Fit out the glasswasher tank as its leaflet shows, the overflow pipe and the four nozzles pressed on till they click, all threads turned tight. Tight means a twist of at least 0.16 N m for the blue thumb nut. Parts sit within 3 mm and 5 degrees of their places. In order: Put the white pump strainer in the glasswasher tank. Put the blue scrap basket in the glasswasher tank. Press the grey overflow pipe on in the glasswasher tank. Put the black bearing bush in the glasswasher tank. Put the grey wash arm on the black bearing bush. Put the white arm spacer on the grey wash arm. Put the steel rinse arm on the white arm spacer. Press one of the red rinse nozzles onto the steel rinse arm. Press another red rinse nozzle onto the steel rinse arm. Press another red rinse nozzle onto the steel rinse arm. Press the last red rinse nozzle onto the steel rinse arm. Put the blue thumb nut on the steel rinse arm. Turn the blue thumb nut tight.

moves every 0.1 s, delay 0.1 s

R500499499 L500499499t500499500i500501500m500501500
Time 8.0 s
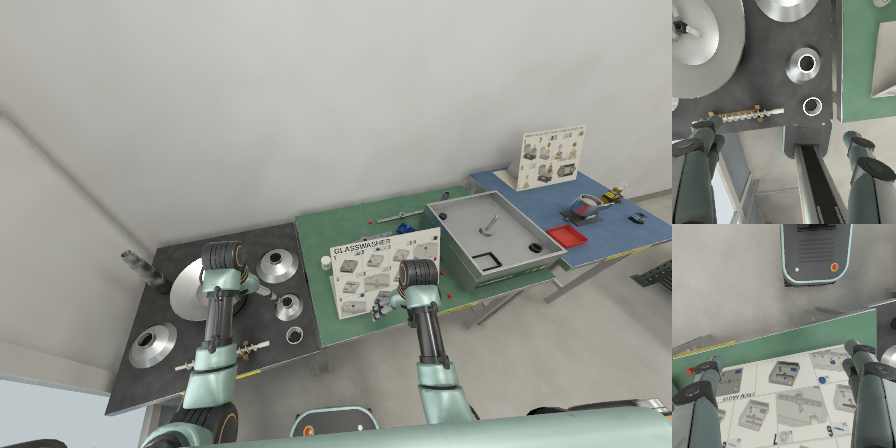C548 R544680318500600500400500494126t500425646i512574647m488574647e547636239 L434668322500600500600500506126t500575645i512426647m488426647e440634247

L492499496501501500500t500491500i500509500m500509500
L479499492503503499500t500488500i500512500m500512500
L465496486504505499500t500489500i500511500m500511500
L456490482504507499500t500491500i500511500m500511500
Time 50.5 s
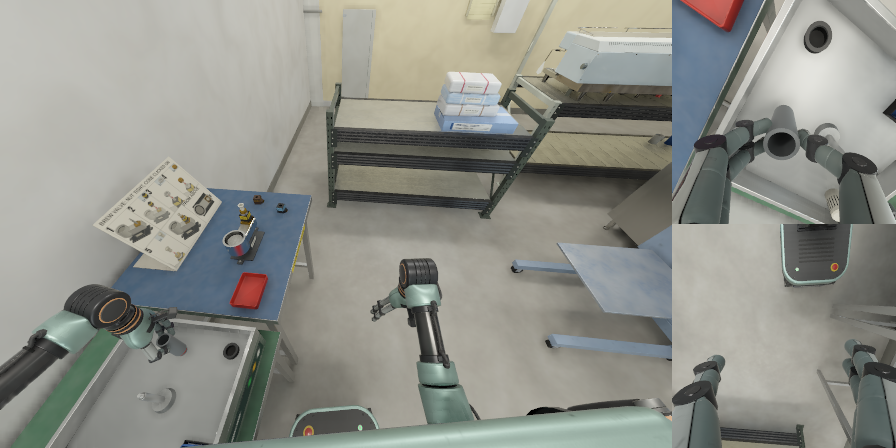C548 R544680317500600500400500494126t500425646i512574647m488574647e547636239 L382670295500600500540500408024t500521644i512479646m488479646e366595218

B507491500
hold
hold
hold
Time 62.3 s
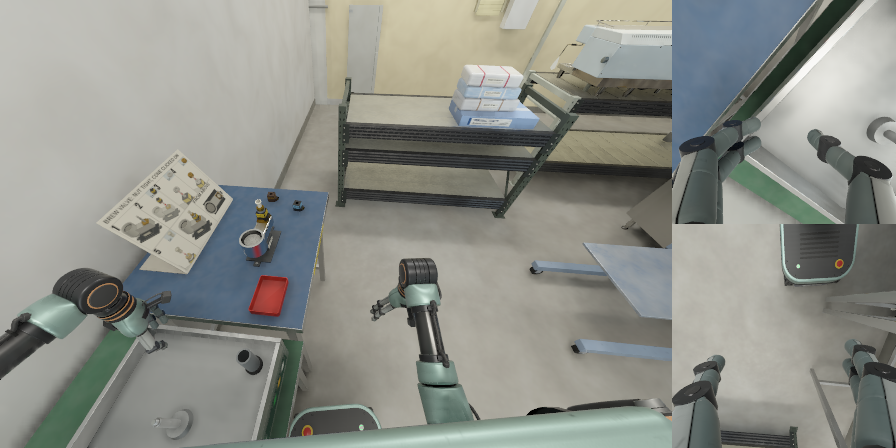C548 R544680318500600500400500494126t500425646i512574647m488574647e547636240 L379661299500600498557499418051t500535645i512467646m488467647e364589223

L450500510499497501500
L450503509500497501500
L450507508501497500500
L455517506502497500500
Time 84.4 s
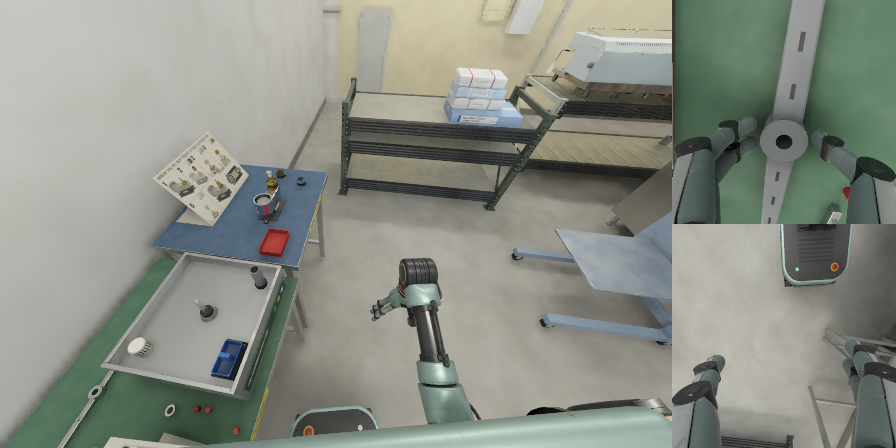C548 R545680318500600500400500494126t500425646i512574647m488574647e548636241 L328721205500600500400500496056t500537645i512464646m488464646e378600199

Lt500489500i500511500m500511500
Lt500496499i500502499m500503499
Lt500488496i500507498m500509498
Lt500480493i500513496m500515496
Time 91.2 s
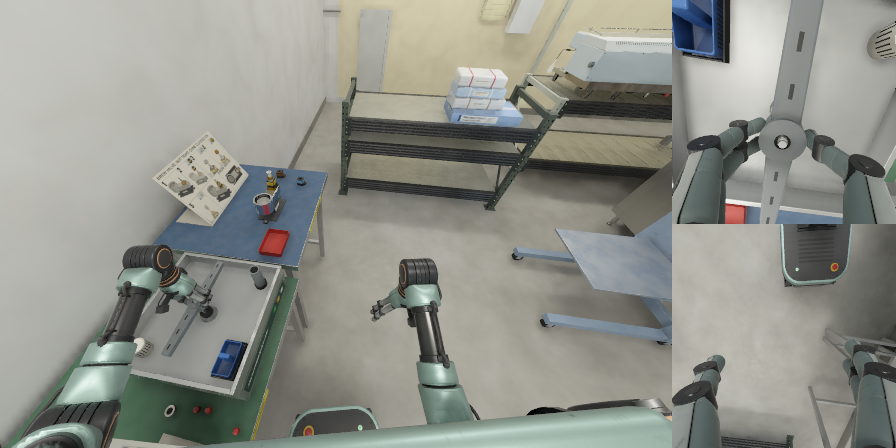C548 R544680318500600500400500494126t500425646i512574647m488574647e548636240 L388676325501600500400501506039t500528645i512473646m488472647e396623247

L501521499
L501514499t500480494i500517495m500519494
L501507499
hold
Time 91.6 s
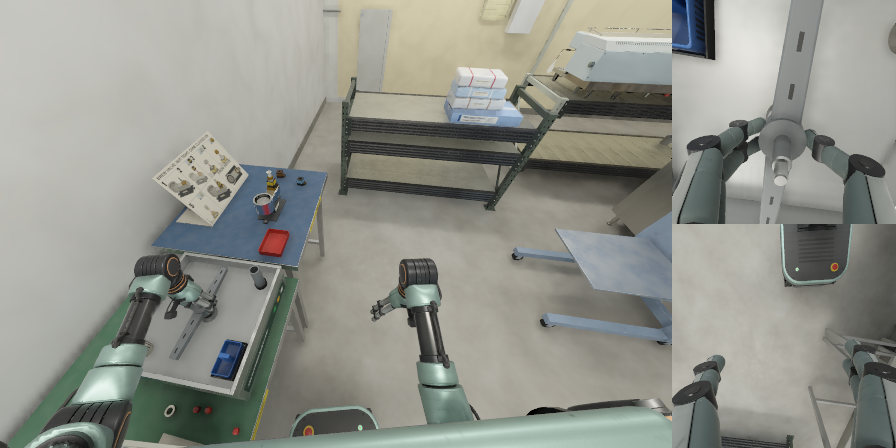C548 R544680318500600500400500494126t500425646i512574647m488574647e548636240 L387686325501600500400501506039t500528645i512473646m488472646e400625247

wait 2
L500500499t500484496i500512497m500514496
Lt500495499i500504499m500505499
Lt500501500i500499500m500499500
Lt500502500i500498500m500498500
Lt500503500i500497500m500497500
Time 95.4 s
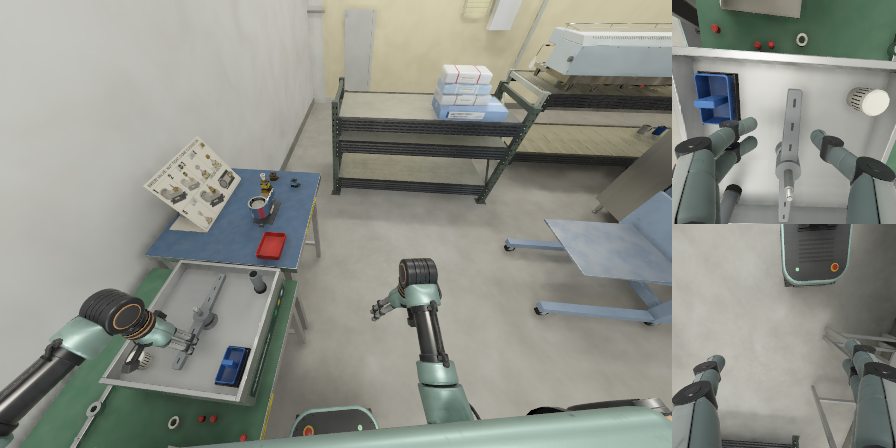C548 R543680318500600500400500494126t500425646i512574647m488574647e545636241 L389670293499600500401499510058t500538645i512463646m488463646e369601217

B504543466
L505497499500501500500 B503530475
L508496499 B501513488
L509495499500500501500
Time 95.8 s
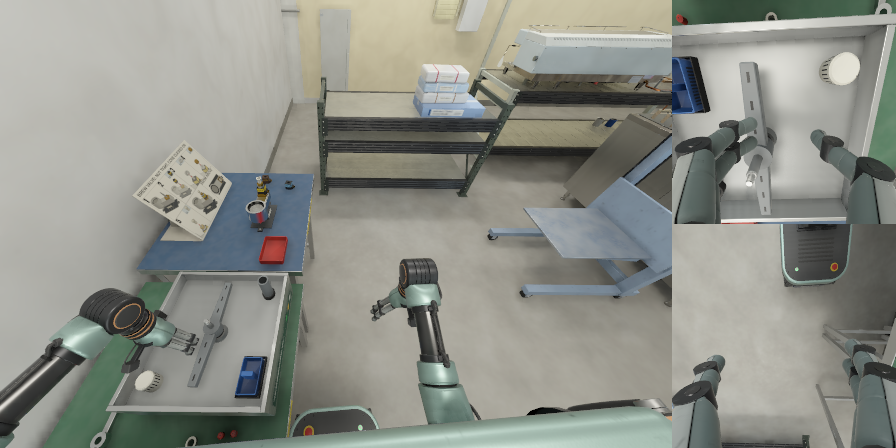C548 R547680318501600500400501494126t500425646i512574647m488574647e552636240 L392671293501600500401501511058t500538645i512463646m488463646e375601217

L507496499
hold
hold
hold
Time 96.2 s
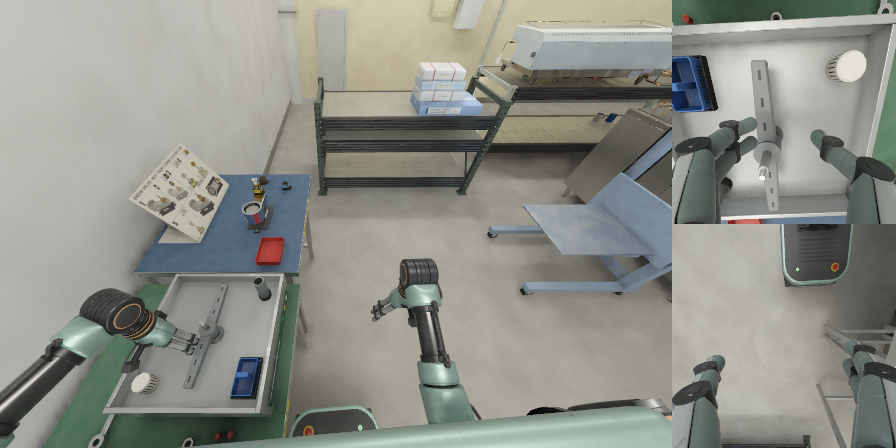C548 R544680318500600500400500494126t500425646i512574647m488574647e546636240 L389670293500600500401500511058t500538645i512463646m488463646e370601217

hold
hold
hold
hold
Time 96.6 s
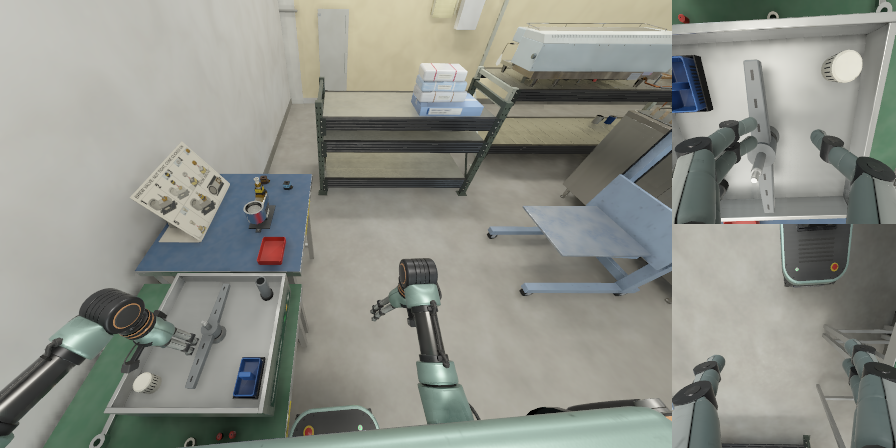C548 R545680318500600500400500494126t500425646i512574647m488574647e548636240 L390671293500600500401500511058t500538645i512463646m488463646e371601217

L503501486499501501500
L504503471497502501500
L507505459495502502500
L509507452494502502500
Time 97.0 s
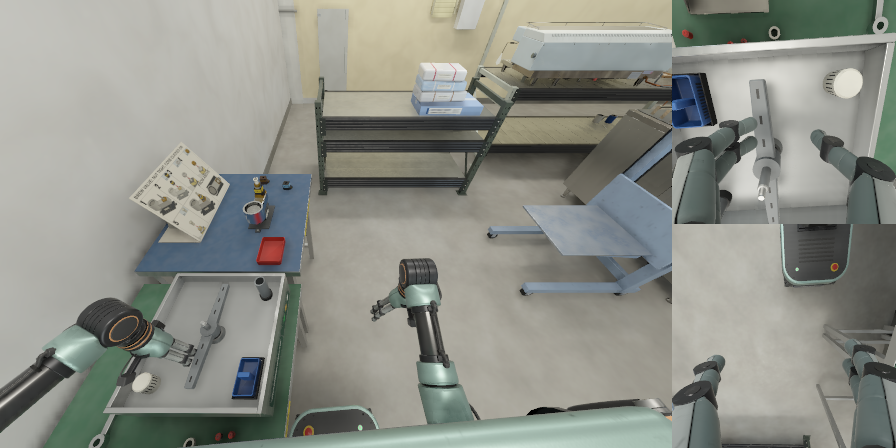C548 R545680318500600500400500494126t500425646i512574647m488574647e548636240 L392672282498600496401498513058t500538645i512463646m488463646e367591213

L509508448494503502500
L508509448494503502500
L506514449494503501500
L502520452495502500500
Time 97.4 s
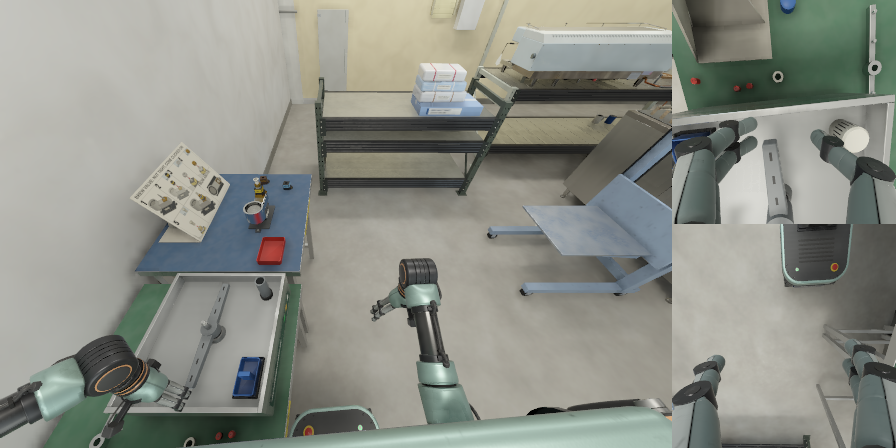C548 R544680318500600500400500494126t500425646i512574647m488574647e548636240 L394676263495599488401497517058t500538645i512463646m488463646e360576215

L495529461499501499500
L489538471503499498500
L491541481505499498500
L497539490506499498500
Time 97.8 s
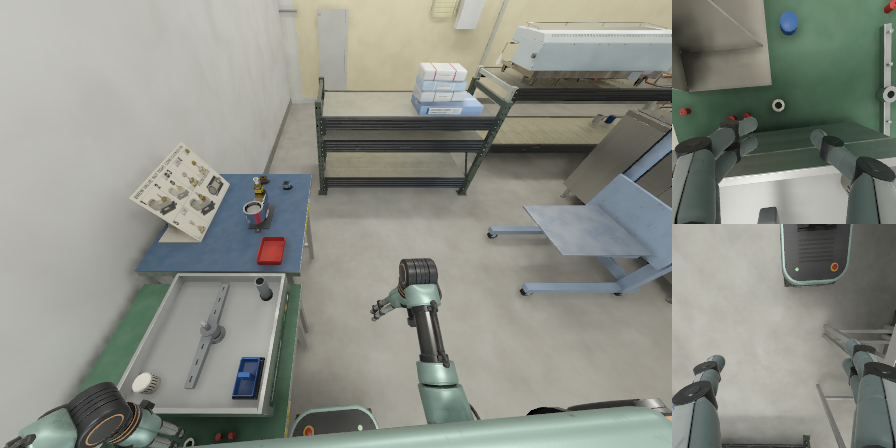C548 R545680318500600500400500494126t500425646i512574647m488574647e548636240 L391693248497599490401499517058t500538645i512463646m488463646e368582199

L502538494506500498500
L505538495506501499500
L507535495505501499500
L507527495504501500500
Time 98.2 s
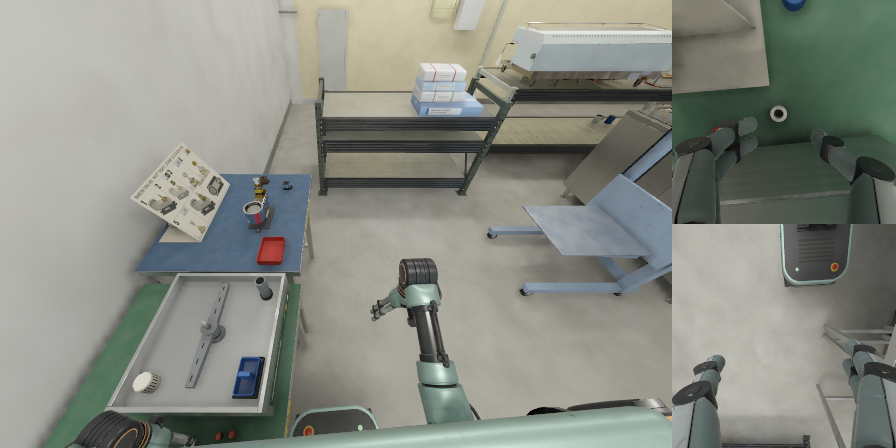C548 R544680318500600500400500494126t500425646i512574647m488574647e547636240 L392710245500600498402500518058t500538645i512463646m488463646e385599187

L505517497503501500500
L503506498
hold
L501499499
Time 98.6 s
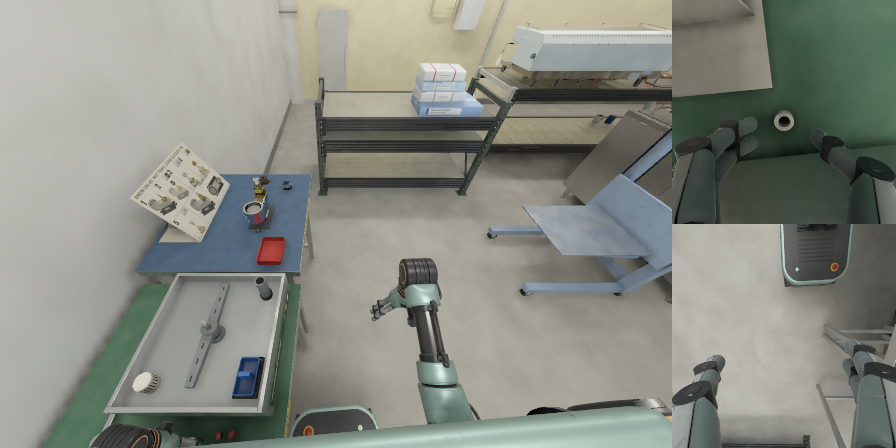C548 R544680318500600500400500494126t500425646i512574647m488574647e548636241 L394714245500600500402500519058t500538645i512463646m488463646e390603185

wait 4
L500499500
hold
L500500501
hold
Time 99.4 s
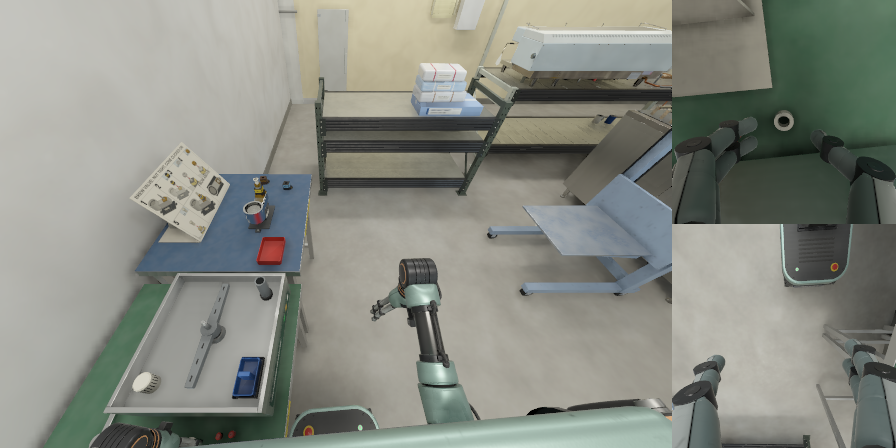C548 R544680318500600500400500494126t500425646i512574647m488574647e548636240 L393714245500600500402500519058t500538645i512463646m488463646e390603185

L501499499
hold
L500502499t500495500i500505500m500505500
L500509499
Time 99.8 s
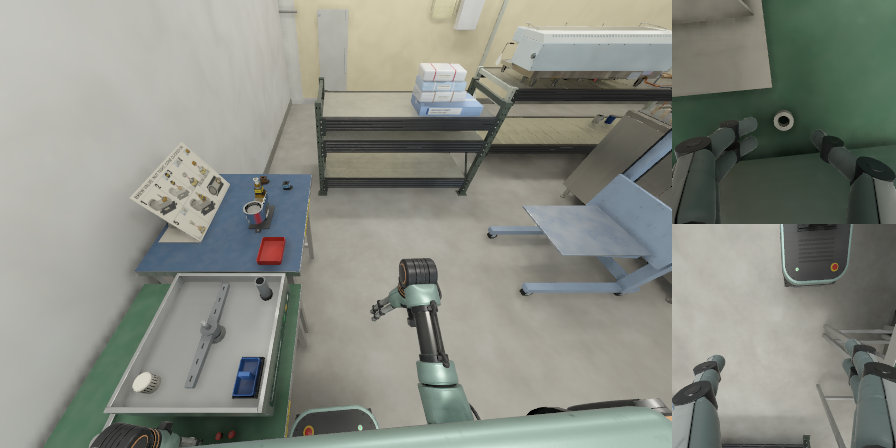C548 R544680318500600500400500494126t500425646i512574647m488574647e548636240 L393714245500600500402500519058t500538645i512463646m488463646e390603185

L501515500t500495500
L501518500t500495500i500505500m500505500
L500517500t500495500i500505500m500505500
L500512500
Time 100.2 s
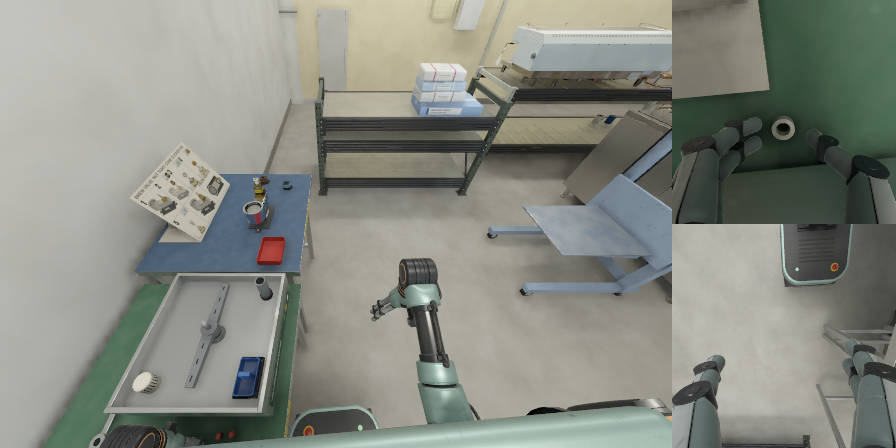C548 R544680318500600500400500494126t500425646i512574647m488574647e547636240 L393722245500600500402500518045t500531645i512470646m488469646e396610186

L500507500t500495499i500504499m500504499
L501503499t500499500i500501500m500501500
Lt500496500i500503500m500503500
Lt500501501i500500501m500500501
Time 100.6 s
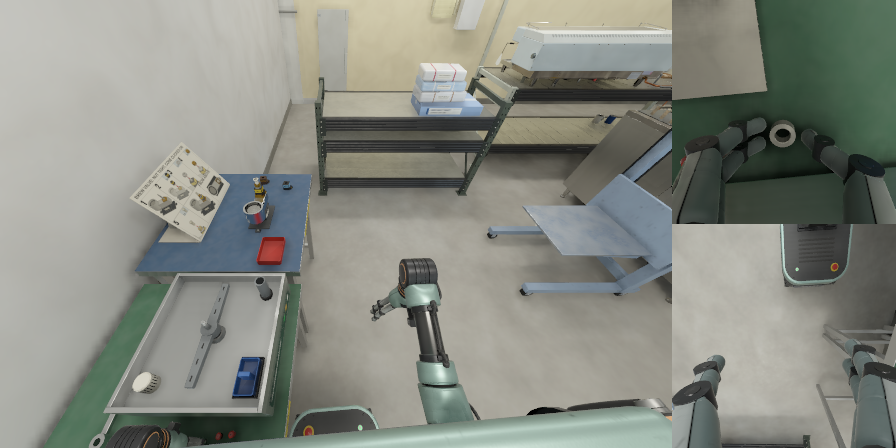C548 R544680318500600500400500494126t500425646i512574647m488574647e547636240 L393724245500600500402500519038t500528645i512473646m488472646e397611187

hold
Lt500495500i500506500m500505500
Lt500488500i500512500m500512500
Lt500488500m500512500
Lt500495500i500505500m500505500
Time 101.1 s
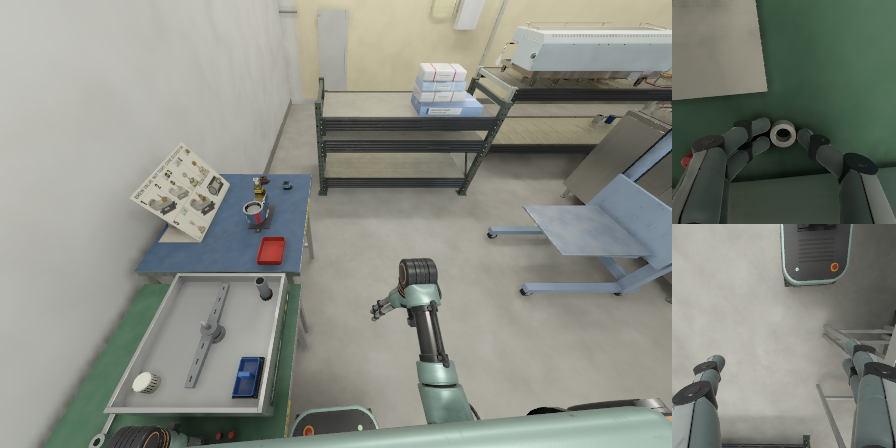C548 R544680318500600500400500494126t500425646i512574647m488574647e547636240 L393724245500600500402500519025t500521646i512479647m488479647e397611187

Lt500495498i500503499m500502499
Lt500491496i500506497m500505497
Lt500489495i500507497m500507497
Lt500490496
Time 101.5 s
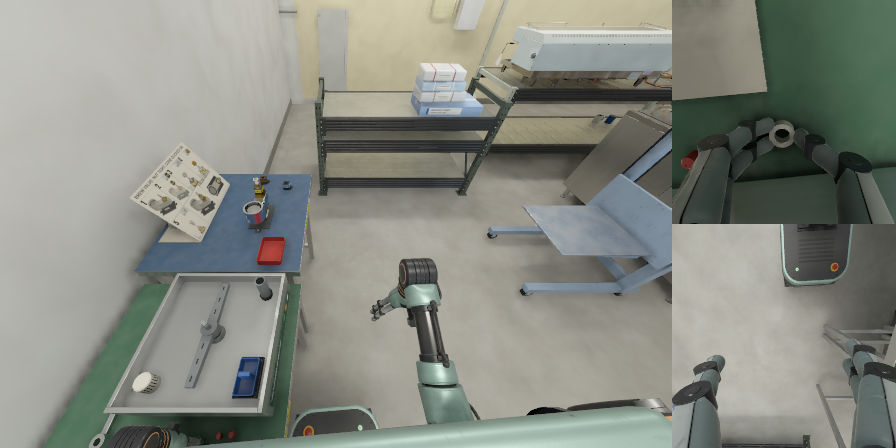C548 R544680318500600500400500494126t500425646i512574647m488574647e547636240 L393724245500600500402500519019t500518645i512482646m488482646e397611187

Li500509498m500508498
hold
hold
L499487500
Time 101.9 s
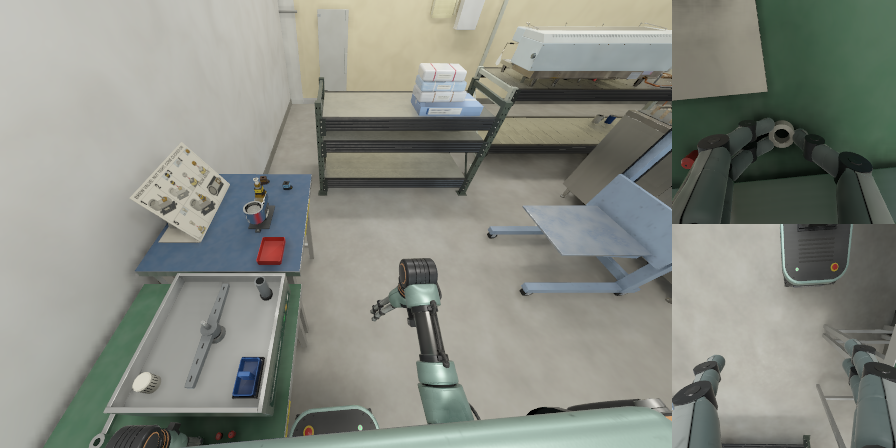C548 R544680318500600500400500494126t500425646i512574647m488574647e547636240 L393724245500600500402500518019t500518645i512482646m488482646e397611187

L497473501499500501500
L495460502498500501500
L494453504496501501500
L496451505494502501500
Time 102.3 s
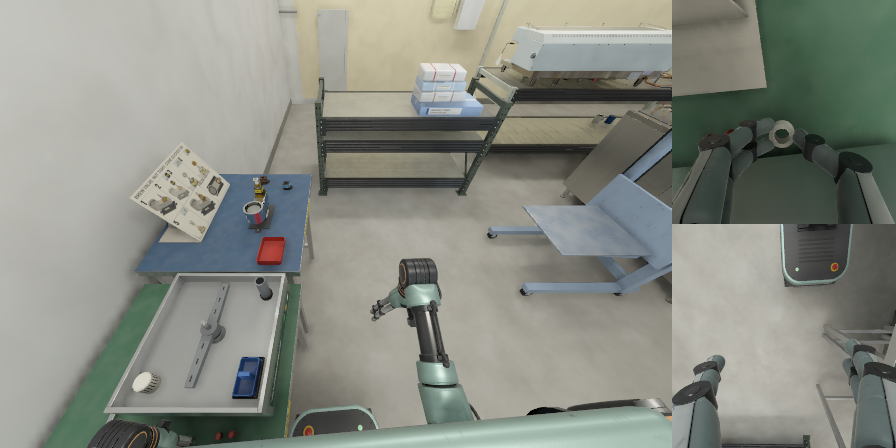C548 R544680318500600500400500494126t500425646i512574647m488574647e547636241 L391711246499600498402499519019t500518645i512482647m488482646e389603186

L500449506493502502500
L507449508493503502500
L513451510493503502500
L516456518495502502500
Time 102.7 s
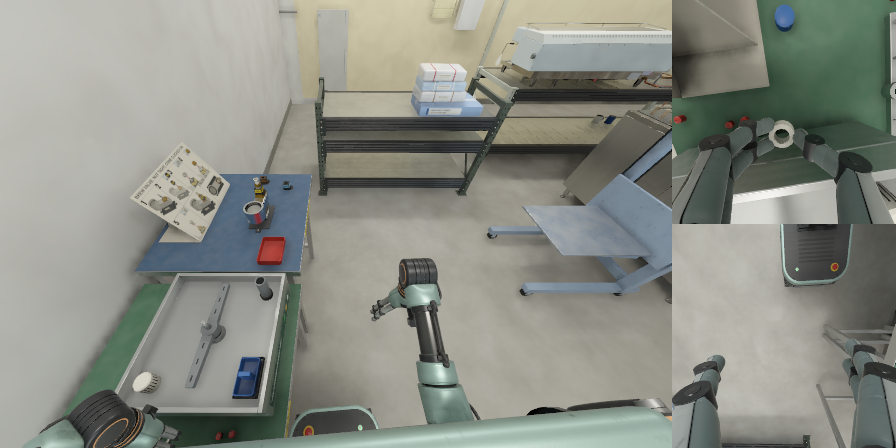C548 R545680318500600500400500494126t500425646i512574647m488574647e548636240 L392690248496599489403498523019t500518645i512482647m488482646e369584198

L516462527498501502500
L513469536501500501500
L509475542503500499500
L506480544505499498500
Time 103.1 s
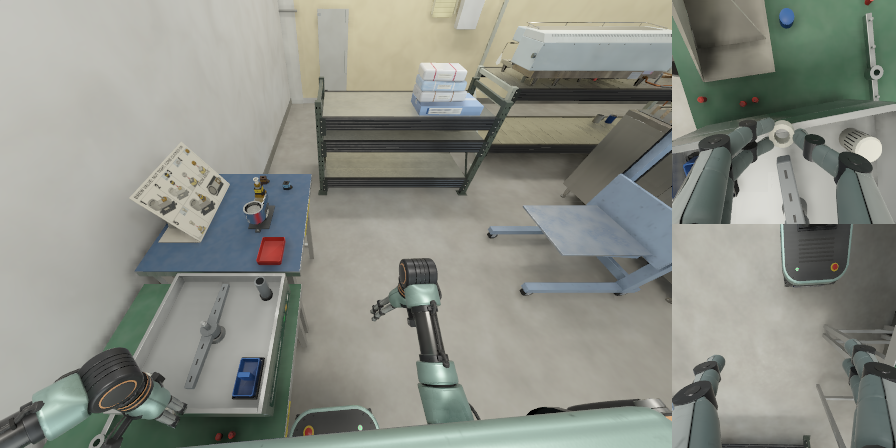C548 R544680318500600500400500494126t500425646i512574647m488574647e547636240 L398674264494599488403497524019t500518645i512482647m488482646e364583210

L504482546505499498500
L504484548505499498500
L503487549505498499500
L502488549504498499500
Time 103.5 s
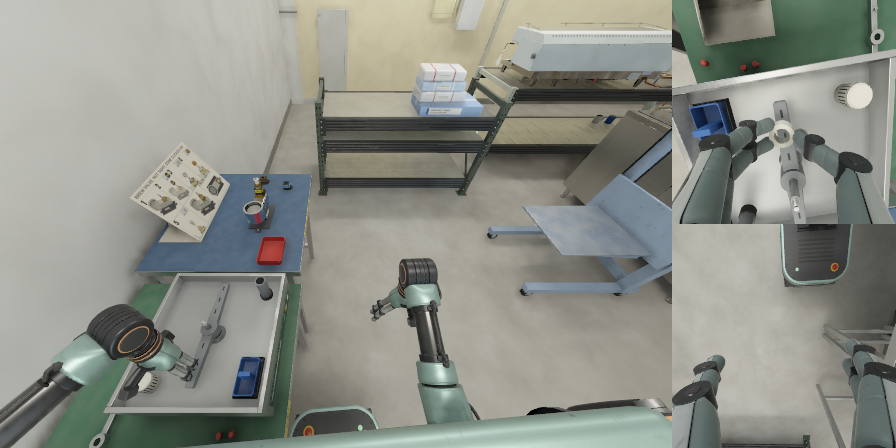C548 R544680318500600500400500494126t500425646i512574647m488574647e548636240 L400667285497600494402498521019t500518645i512482647m488482646e375604214

L502490547504498498500
L502494543504499499500
L501498536503499500500
L501500527502499500500
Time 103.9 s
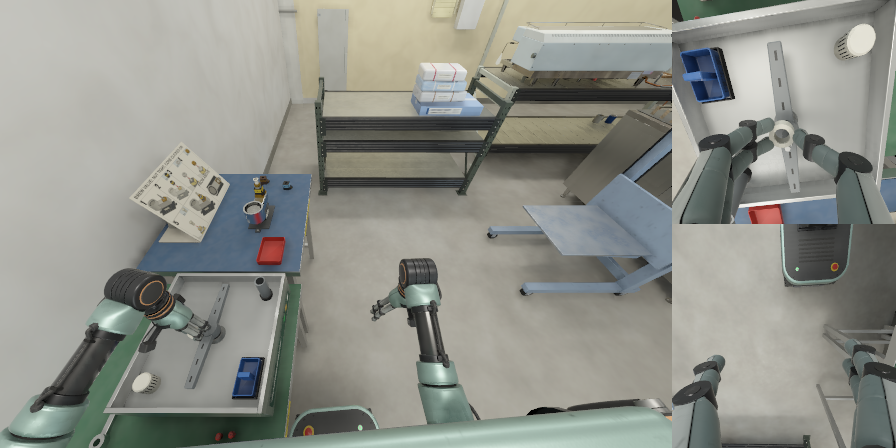C548 R544680318500600500400500494126t500425646i512574647m488574647e547636240 L400665302500600499402500520019t500518645i512482647m488482646e385617224

L500502518
L500501508501499500500
hold
L500499499
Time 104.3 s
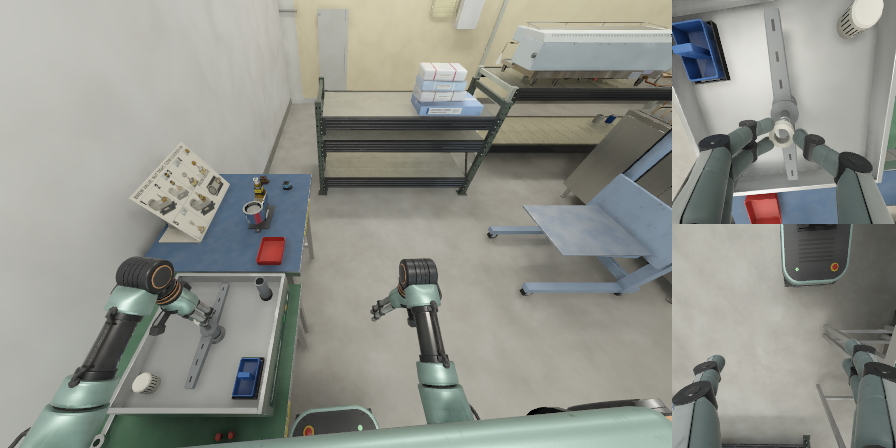C548 R544680318500600500400500494126t500425646i512574647m488574647e547636240 L400665309500600499402500518019t500518645i512482647m488482646e392623232

hold
hold
Lt500491497i500509496
hold
hold
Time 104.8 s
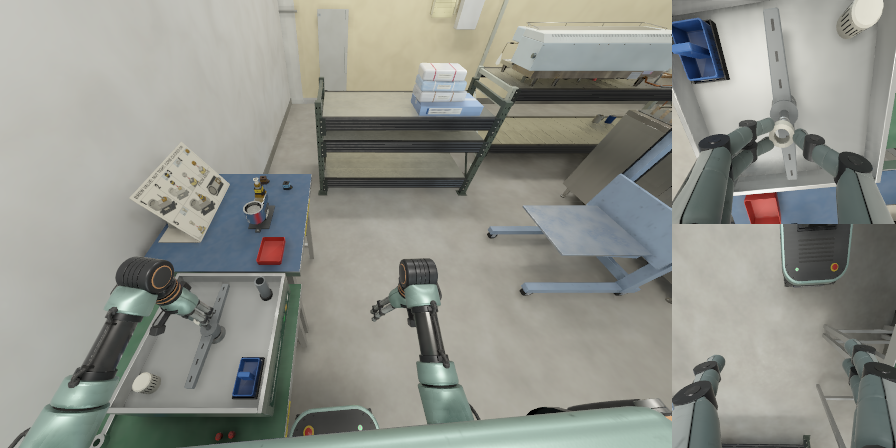C548 R544680318500600500400500494126t500425646i512574647m488574647e547636240 L400666309500600500402500518019t500518645i512482646m488482646e392623232

L500501499
L499504498
L499506498
L500506499
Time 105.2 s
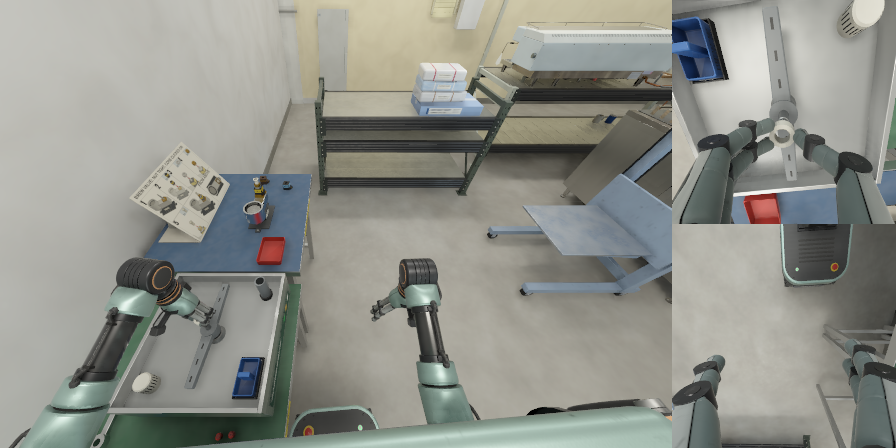C548 R544680318500600500400500494126t500425646i512574647m488574647e547636240 L400667309500600500402500518019t500518645i512482646m488482646e392623232

L501506499
L501507499
L501509499
L501510499
